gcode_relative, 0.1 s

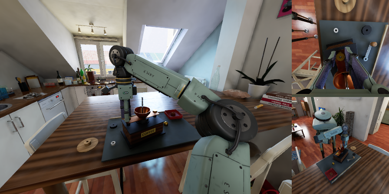R 601 191 131, 1 1 -100, 87 49 1, 25. Base. Head 13 19. Camera 247 21 352, 92 21 -32, 22 -97 0

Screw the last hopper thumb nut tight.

G91 G1 X1.1 Y0.2 Z0.0 A0.1 B0.1 C-12.0 S18.7
